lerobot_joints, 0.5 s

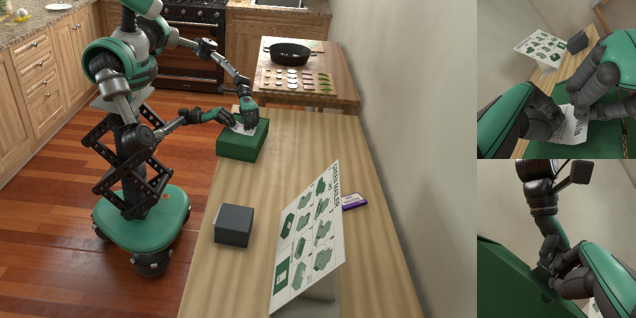R joints 39 29 -84 108 118 80 -88, 488 -14 100, 87 -6 -49, 50 7 87, 0, tips 15 42 124, 20 54 125, 4 52 124, -13 49 120, -28 52 109. L joints 70 37 -80 88 96 -29 -31, 550 -15 92, 15 -32 -94, -39 85 -35, 0, tips 13 -49 121, 21 -52 126, 4 -50 124, -13 -51 121, -28 -53 109. Torso joints 269. Base. Camera 742 -1461 935, -12 81 -57, 98 18 5
{"right_j1.pos": 38.9, "right_j2.pos": 29.4, "right_j3.pos": -84.0, "right_j4.pos": 108.1, "right_j5.pos": 117.8, "right_j6.pos": 80.3, "right_j7.pos": -87.5, "right_grip.pos": 0, "right_thumb_x.pos": 15.0, "right_thumb_y.pos": 42.5, "right_thumb_z.pos": 124.0, "right_index_x.pos": 20.2, "right_index_y.pos": 53.8, "right_index_z.pos": 124.7, "right_middle_x.pos": 4.1, "right_middle_y.pos": 52.4, "right_middle_z.pos": 124.1, "right_ring_x.pos": -12.6, "right_ring_y.pos": 49.3, "right_ring_z.pos": 120.5, "right_little_x.pos": -27.9, "right_little_y.pos": 51.8, "right_little_z.pos": 109.1, "left_j1.pos": 70.0, "left_j2.pos": 37.3, "left_j3.pos": -80.3, "left_j4.pos": 88.5, "left_j5.pos": 95.7, "left_j6.pos": -29.0, "left_j7.pos": -31.3, "left_grip.pos": 0, "left_thumb_x.pos": 13.3, "left_thumb_y.pos": -48.9, "left_thumb_z.pos": 121.0, "left_index_x.pos": 20.7, "left_index_y.pos": -52.0, "left_index_z.pos": 125.7, "left_middle_x.pos": 3.8, "left_middle_y.pos": -50.5, "left_middle_z.pos": 124.4, "left_ring_x.pos": -12.8, "left_ring_y.pos": -51.1, "left_ring_z.pos": 121.2, "left_little_x.pos": -28.0, "left_little_y.pos": -52.9, "left_little_z.pos": 108.7, "t1.pos": 268.9, "forward.pos": 0.0, "left.pos": 0.0, "turn_left.pos": 0.0}

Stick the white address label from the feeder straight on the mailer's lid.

{"right_j1.pos": 39.0, "right_j2.pos": 29.4, "right_j3.pos": -83.9, "right_j4.pos": 108.1, "right_j5.pos": 117.8, "right_j6.pos": 80.3, "right_j7.pos": -87.6, "right_grip.pos": 1, "right_thumb_x.pos": 15.0, "right_thumb_y.pos": 39.3, "right_thumb_z.pos": 124.3, "right_index_x.pos": 20.3, "right_index_y.pos": 57.3, "right_index_z.pos": 124.6, "right_middle_x.pos": 4.0, "right_middle_y.pos": 55.7, "right_middle_z.pos": 124.2, "right_ring_x.pos": -12.6, "right_ring_y.pos": 51.8, "right_ring_z.pos": 120.5, "right_little_x.pos": -27.9, "right_little_y.pos": 54.4, "right_little_z.pos": 109.1, "left_j1.pos": 69.7, "left_j2.pos": 37.1, "left_j3.pos": -80.5, "left_j4.pos": 88.0, "left_j5.pos": 95.9, "left_j6.pos": -29.2, "left_j7.pos": -31.7, "left_grip.pos": 0, "left_thumb_x.pos": 19.9, "left_thumb_y.pos": -78.3, "left_thumb_z.pos": 102.7, "left_index_x.pos": 18.4, "left_index_y.pos": -29.0, "left_index_z.pos": 114.7, "left_middle_x.pos": 4.8, "left_middle_y.pos": -40.2, "left_middle_z.pos": 119.5, "left_ring_x.pos": -12.8, "left_ring_y.pos": -50.9, "left_ring_z.pos": 121.1, "left_little_x.pos": -28.0, "left_little_y.pos": -52.9, "left_little_z.pos": 108.7, "t1.pos": 268.6, "forward.pos": 0.2, "left.pos": 0.0, "turn_left.pos": 0.0}
